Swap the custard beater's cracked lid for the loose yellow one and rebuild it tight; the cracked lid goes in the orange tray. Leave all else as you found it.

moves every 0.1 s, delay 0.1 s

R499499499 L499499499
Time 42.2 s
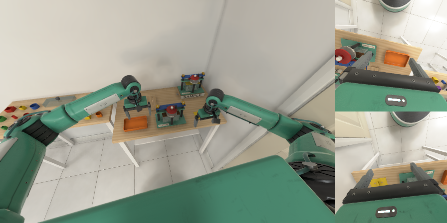C549 R554645348499600500403499476110e634597299 L458629350500600499403500475110e383584295

B504503499
B514510496
B527518491
B538525488
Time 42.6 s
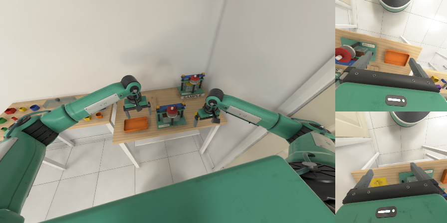C548 R553645349499600500403499476110e633597300 L457628351500600499403499476110e383585295

R496500502 B544529487
L498501500 B543529487
B536524489
L504496494 B525516492
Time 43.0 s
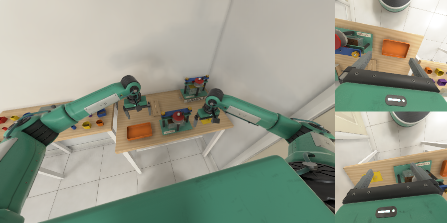C549 R555645348500600499403499476110e636597297 L458629350500600498403500475110e386584291

B512507496
hold
hold
hold
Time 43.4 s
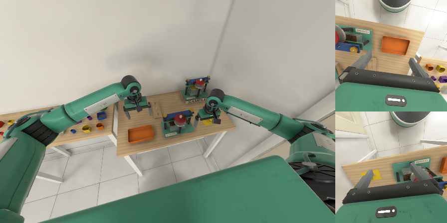C549 R555644348499600500403499476110e634596298 L458628349500600499403500475110e383584295

hold
hold
hold
hold
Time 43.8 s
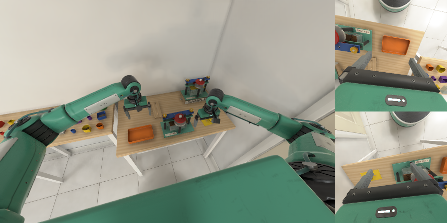C549 R554645348499600500403499476110e634597298 L458629350500600499403500475110e384584295

hold
R499495500500515500460 L507501503500498500460
R497491504500530500460 L516504509500495500460
R497490506500539499460 L528507515501492500460
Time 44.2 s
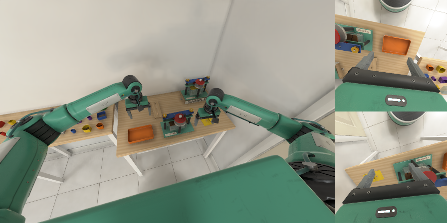C548 R554643349499600500401499490089e634597299 L460629352500600499404500474087e385585296

R497490507501543499472 L538508520501489500474
R497491507501544499500 L544509523501487500500
R497492507500544500500 L546510524501487500500
R496493508500544500500e492502509 L544510523501487500500
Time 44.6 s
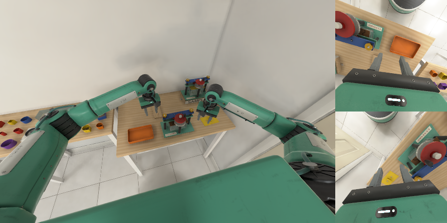C549 R553640352500600500413500550050e630600301 L476633360500600499409499458050e400586303

R494495509501544500500e491501510 L540508521502488500500
R495496511501545500500e493497511 L530506516502491500500
R495498511500545500500e492499510 L520504511501494499500
R494497512500544500500e489503510 L509501505501497499500
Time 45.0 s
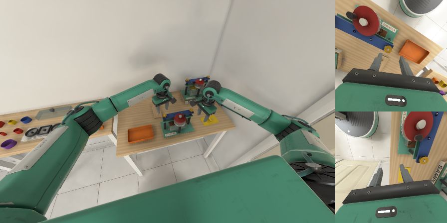C549 R551638357500600500461500592050e627600304 L491637369499600500417499445050e418586309

R493498512501544500500e490499511
R494498512501545499500e491500510
R495498511501544500500e490502509
R495499511500544500500e492498510
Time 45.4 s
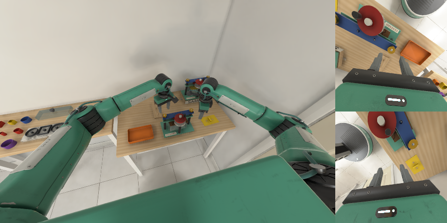C549 R549638362500600500517500599050e624600308 L493637370500600500418500443050e421586309

R495499512501544500500e491499510
R495498513501544500500e488504508
R494498512500544500500e490500509
R495498511500544500500e491497510
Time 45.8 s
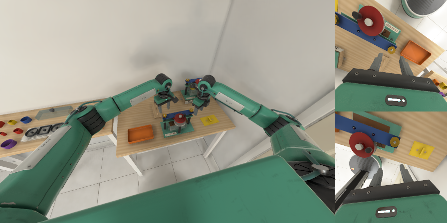C549 R547638368500600499578501562050e620600311 L493637370500600500418500443050e421586309

R495498512501545499500e488504508
R494499512501544500500e489501509
R494499512501544500500e491498509
R495498512501545500500e489501509
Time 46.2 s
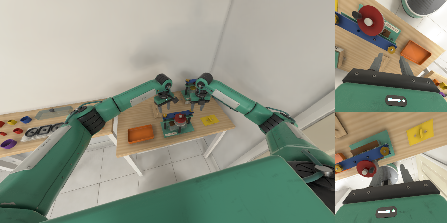C549 R545638373500600500600500502050e616600315 L493637370500600500418500443050e421586309

R495498512500544500500e486505508
R495498512500544500500e489498509
R494498511501544500500e490497509
R494498510501540499500
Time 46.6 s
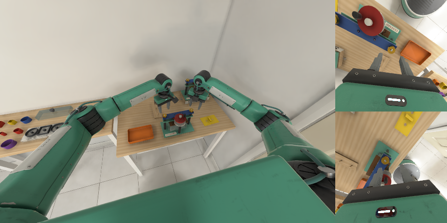C549 R543638379499600500581500441050e612600318 L493637370500600500418500443050e421586309

R496499508500534500500
R497498505500520500500
R499499501500508500500
hold
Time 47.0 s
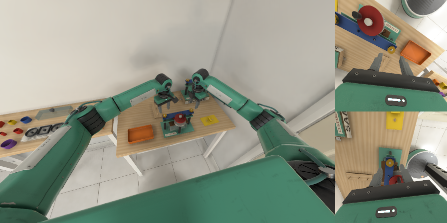C549 R541637382499600499551500414050e609601320 L493637370500600500418500443050e421586309

hold
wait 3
R498498498 L498499498
R498497497 L498498497
hold
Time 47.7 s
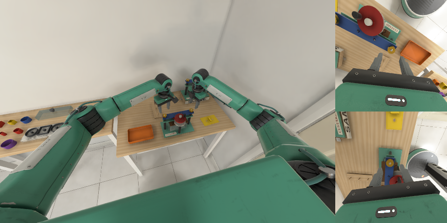C549 R542637382499600500551500414050e609601320 L493637369500600500418500443050e421586309

hold
hold
hold
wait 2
R499506499501512500500 L499506498500512500500
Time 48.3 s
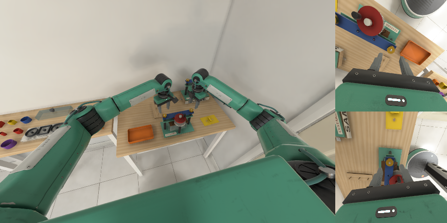C549 R541637382499600500551500414050e609601320 L493637369500600500418500443050e421586309

R498513500501524500500 L500513498500524500500
R498518500500532500500 L500517499500532500500
R498518501500536500500 L500518499500536500500e504505499
R498520500500537500500 L500519499500537501500e506506499
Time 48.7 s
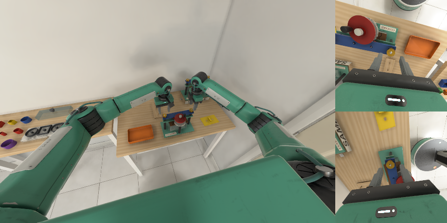C549 R541643383499600500517500402050e607604318 L493643369501600500403501476050e421587309

R498519500500536500500 L500519498500536501500
R498517500501533500500 L500516498500533500500
R498514499501527499500 L500513498500527500500
R499507499500516499500 L499508498500516500500
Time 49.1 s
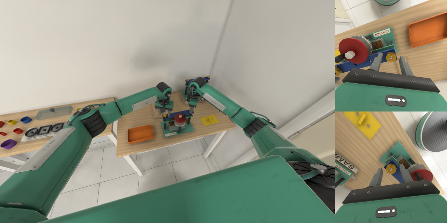C549 R540651383499600500468500405050e604611316 L494651369500600500403501526050e422588309

R499502499500506500460 L500502498500506500460
R499499499500501500460 L499499499500501500460
R499498498500499500460 L500498499500500500462
R499498499500499500471
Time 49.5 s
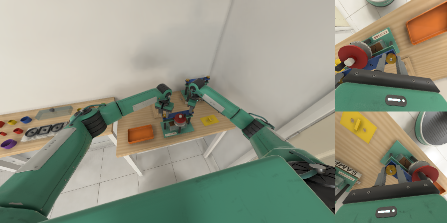C549 R540653383500600500458500409029e603613315 L494652369500600500406500535029e422589309

R499498499500497500500 L499498499500498500500
R499498499500486500500 L499498499500486500500
R499498499500472500500 L499498498500472500500
R499498499500458500500 L499498498500458499500
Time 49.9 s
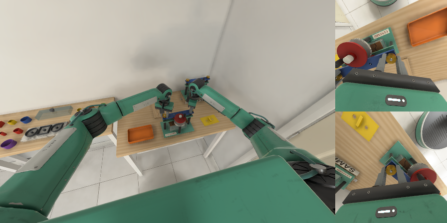C549 R540653383500600500472500404029e604612316 L494652369500600499402500522028e422589309

R500498499500449500500 L500499498500449499500e504511496
R500498499500444500500 L500499499501444499500
R500498499500443500500 L500499499501443499500
R499498499500443500500 L500499498501443499500
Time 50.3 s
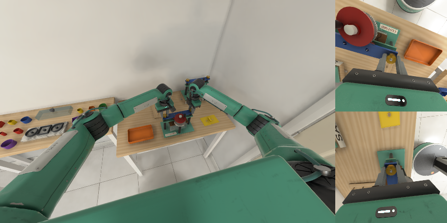C549 R540653383500600500534500406029e607607317 L494652369500600499409499459027e424592307

R499498499499443500500 L500498498501442499500e505512496
R499498499499443500500 L500498498501443499500
R499498499500443500500 L500498498501443499500
R499498499500443500500 L500498498501443499500
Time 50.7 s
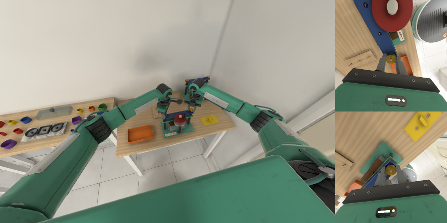C549 R540653383499600499593500462029e609602319 L493652369499600499469499405027e425596306

R499498499500442500500 L500498498501443499500e507513495
R499498499500443500500 L500498498502443499500
R499498499500443500500 L500498498502443499500
R499498499500443500500 L500498498501443499500
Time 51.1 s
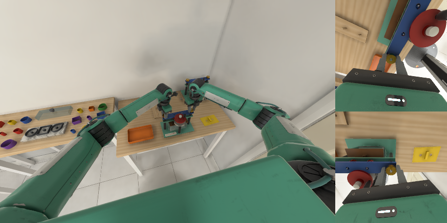C549 R540653383500600500590500543029e610597321 L493652369500600498550499413027e427601304

R499498499500442500500 L500498498501443500500e511513494
R499498499500442500500 L500498498501443500500
R499498499500443500500 L501498498501443500500
R499498499499443500500 L501498498501443500500e506503498
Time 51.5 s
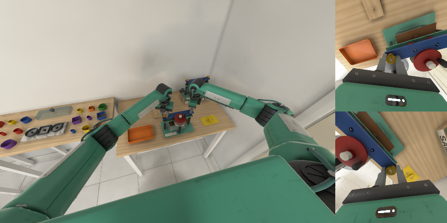C549 R540652383500600500518500598029e611593322 L493652369500600498599500489027e430606301

R499498499499443500500 L501498498501443500500
R499498499499443500500 L500498498501443500500e502499501
R499498499499443500500 L501498498501443499500e501499501
R499498499499443500500 L501498498501443499500e501498501
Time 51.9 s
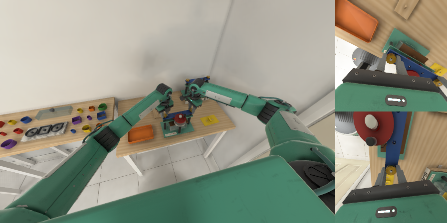C549 R541652383500600500439500579029e612590323 L493652369500600499575501566027e431608300

R499498498499443500500 L501498498501443499500e501498501
R499498498500443500500 L501498498501443499500e501499501
R499498498500444500500 L501498498501445499500
R499498498500452500500 L501498498501453499500
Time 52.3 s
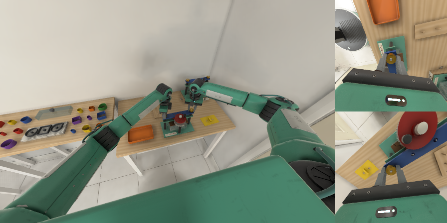C549 R541652383500600500400500508029e613587324 L494652369500600498501502600027e431608300

R499498498500463500500 L501498498501463500500
R499498498500479500500 L501498498501479500500
hold
hold
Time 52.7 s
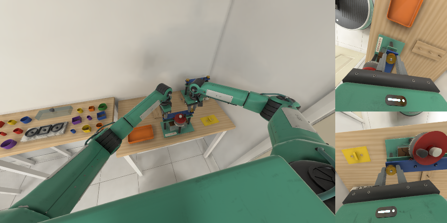C549 R540652383500600501407500464029e613585324 L493652369500600498458502591027e433611299

hold
R499498498500514500515 L501498498501514500517
R499498498500529500500 L501498498501529500500
R500498499500543500500 L500498498501543500500
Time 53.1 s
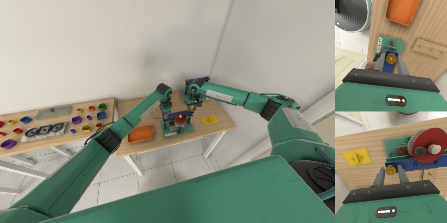C549 R540652383500600500403500477044e613585324 L494652369500600498470502595044e433610299

R500499499500552500500 L498499499500552500500
R499499499500556500500 L498499500500557500500
R499499499500557500500 L499499499500557500500e495488506
R499499499500557499500 L499499499500557500500
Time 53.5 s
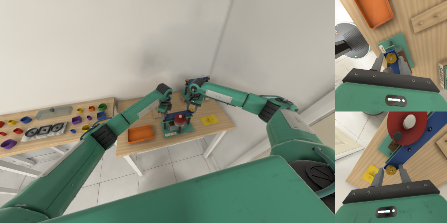C549 R540652383500600500408500540044e613588324 L494652369500600499534501594044e429605302

R500499498500557499500 L499499498500557500500
R500499498501557500500 L498498499500557500500
R499498499501557500500 L499499499500557500500
R499498499500557500500 L499498499500557500500e499490505
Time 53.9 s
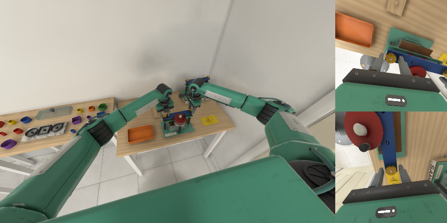C549 R540652383500600500468500595044e612591323 L494652369500600499593500538044e426600304

R499499499500557500500 L499499498500557500500
R500499499501557500500 L499499498500557500500
R499499498501557499500 L499499499500557500500
R499499498500557499500 L499498499500557500500
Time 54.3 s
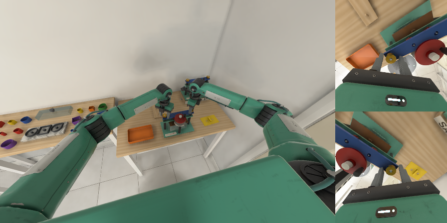C549 R541652383500600500558500582044e611594322 L494652369500600499585500448044e424596306

R499499499500557500500 L499498499500556500500
R499499499501557500500e495514497 L499498499500557500500e501493503
R500498499501557500500 L499499498500557501500
R499499498500557500500 L499499498500557501500
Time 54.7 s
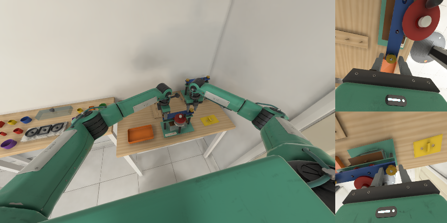C549 R540652383500600500599500512044e610598320 L494652369500600499519499402044e423591308

R499499498500557500500 L499498499500557500500
R499499499500557499500 L499499499500557500500
R499498499500557499500 L499499499500557500500
R499498499501557499500 L500498499500557500500
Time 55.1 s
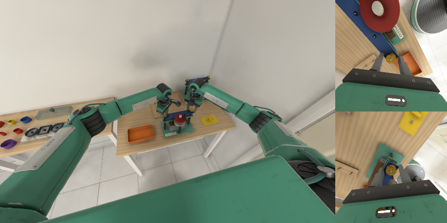C549 R540652383500600499576500434044e608603319 L494651369500600500440500420044e422587309

R499499498501557500500 L500499498499557500500
R500499498500557500500 L500498498500557501500e503497501
R500499499500556500500 L499499498500556501500
R499499499500547499500 L499499498500547500500
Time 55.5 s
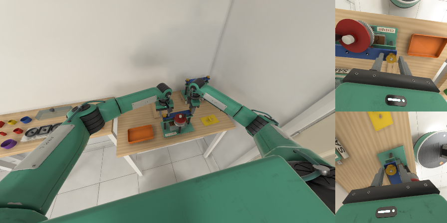C549 R540652383499600500502500400044e606608317 L494651369500600500400500491044e422584310

R498499499500534500460 L499499499500534500460
R499498499501507500460 L499499499500507500460
R500499498500480500464 L499499499500480500460
R500499499500459500500 L499498499500459500490
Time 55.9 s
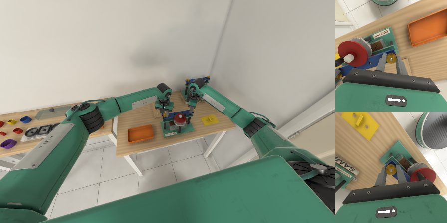C549 R540652383499600500471500404029e604611316 L494652369500600499402500522028e422583310

R500499499500448500500 L499498499500448500490
R500499499500443500500 L499498499500444499490
R500499499500442499500 L499498499500443499500
R500499499500442500500 L499498498501443499500e503510498
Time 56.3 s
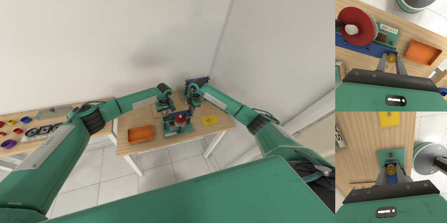C549 R540652383499600500544500410028e607606318 L494651369500600499413500450027e422585310

R500499499500443500500 L499498498501443499500
R500499500500442500500 L499498498501443499500
R500499500500442500500 L500498498501443499500
R500499500501442500500 L500498498501443499500
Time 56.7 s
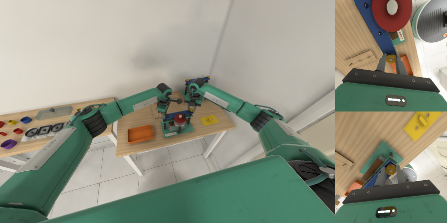C549 R540652383499600499596500472028e609601320 L494652369500600499479499402027e422588309

R499499499501442500500 L500498498501443499500
R499499498500442500500 L500498498501442499500e504512496
R499499498500443500500 L500498498501442499500
R499499498500443500500 L500498498501443499500
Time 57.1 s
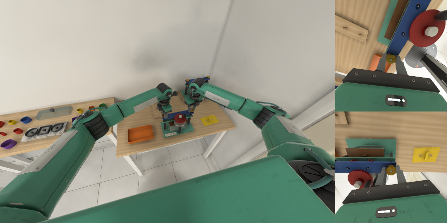C549 R540652383500600499590500544027e610596321 L494652369500600498550499413027e423592307

R499499498500443500500 L500498498501443500500
R499499499500443500500 L500498498501443500500
R500499499500443500500 L500498498501444500500
R500499499500443500500 L500498498501443500500e507513495
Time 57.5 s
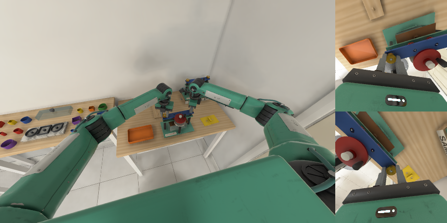C549 R540652383500600500518500598027e612593322 L494652369500600498599500489027e425596306

R500499499499443500500 L500498498501443500500
R500499499499443500500 L500498498501443500500
R500499499499443500500 L500498498501443500500
R500499499499443500500 L500498498501443499500
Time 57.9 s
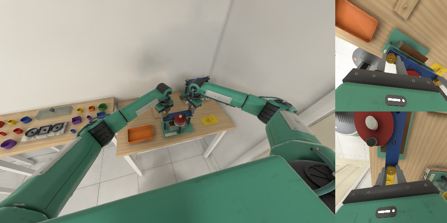C549 R540652383500600500439500579027e612589323 L494651369500600499575501566027e427601304

R500499499499443500500 L501498498501443499500
R499499499500443500500 L501498498501443499500e512514493
R499499499500444500500 L501498498501445499500
R499499499500452500500 L501498498501452499500
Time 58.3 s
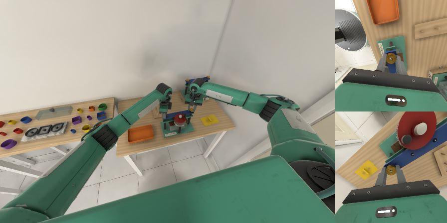C549 R540652383500600500400500508027e613587324 L493652369500600499502501600027e430606301

R499499499500464500500 L501498498501463499500
R499499499500479500500 L501498498501479499500
hold
hold
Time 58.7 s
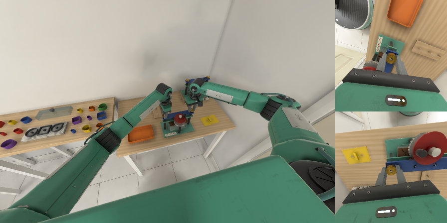C549 R540652383499600500407500464027e613585324 L493652369500600499458501591027e433610300

hold
R499499499500514499517 L501498498501514500517
R499499499500529499500 L501498498501529500500
R499499499500543500500 L499499499500543500500
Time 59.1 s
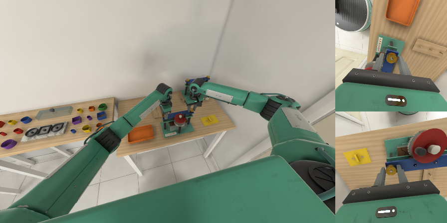C549 R540652383500600500403500477043e613585324 L494651369500600499470501595044e432610300

R499499499500552500500 L499499499500552500500
R499499499500556500500 L499499499500556500500
R499498499501557500500 L499499498500557500500e495489506
R500499498501557500500 L499499498500557500500
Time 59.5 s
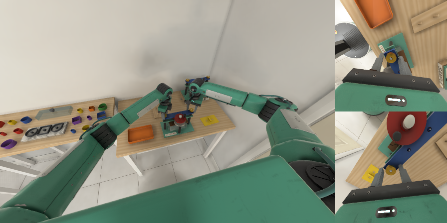C549 R540652383500600500413500549044e612587324 L494651369500600499543501590044e429604302

R500498498500558500500 L499499499500558500500
R499499498500557500500 L498498499500557500500
R499499499500557499500 L499499499499557500500
R499499499500557499500 L499499498499557500500
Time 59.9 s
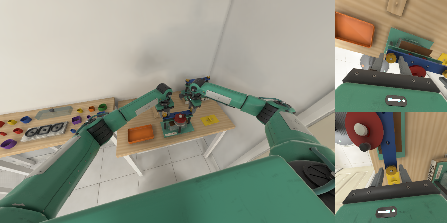C549 R540652383500600500478500598044e612590323 L494651369500600499596500528044e426600305

R500499499501558500500 L500498499500557500500e499491504
R500499499501558500500 L499499498500557500500
R499498498500557500500 L499499498500557500500
R499498498500556500500 L499498499500557500500
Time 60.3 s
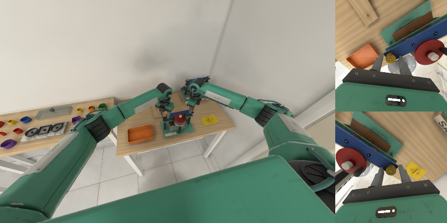C549 R540652383500600500558501581044e611594322 L494651369500600499585500448044e424595306

R499499499501557499500 L499499499500557500500
R499499499501557499500 L499499499500557500500
R499498499500557500500 L499499499500557500500e501494502
R499499499500557500500e494513496 L499498499500557500500
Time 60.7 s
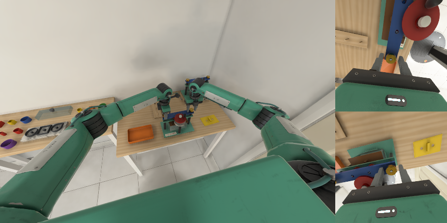C549 R540652383500600500598500522044e610597321 L494651369500600499529499404044e423590308

R499499498501557500500 L499499498500557500500
R499499498501557499500 L499499498500557500500
R500498499500557500500 L499498499500557500500
R500499499500557500500 L499498499500557501500
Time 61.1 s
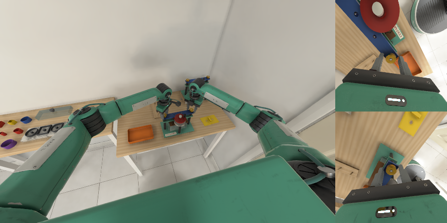C549 R540652383499600500582501443044e609602319 L494651369500600500448500414044e422587309

R499499499500557500500 L499499498500557501500
R499499498500557499500 L500499498500557500500
R499499499500555499500 L499499499500556500500e502498501
R499499499501548500500 L499499499500548500500
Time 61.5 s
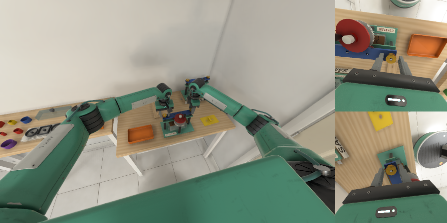C549 R540652383500600500502500400044e606607317 L494651369500600500400500491044e421584310

R499499499501534500460 L499499498500534500460
R500499498500507500460 L500498498500507500460
R500498498500480500460 L500499499500480500460
R500498499500460500500 L499499499500459500472
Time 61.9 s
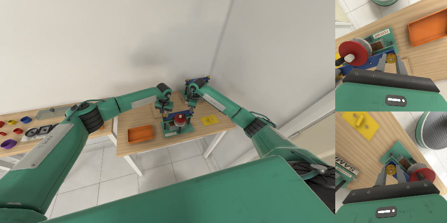C549 R540652383499600500471500404028e605610316 L494651369501600499402501522028e421583310

R499498499500448500500 L499499499500448500500
R499498499500443500500 L499499499500443500500
R500498499500442500500 L499499499500443500500
R500498499500442500500 L499499499500443499500
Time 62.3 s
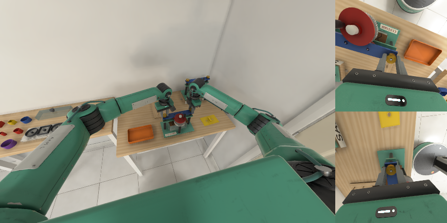C549 R540652383499600500534500406027e607606318 L494651369500600499409500459027e422585310

R500498499500443499500 L499499499500443499500e504511497
R500498499500443499500 L499499499501443499500
R500498499500443499500 L499499499501443499500
R499498499500443499500 L499499499501443499500
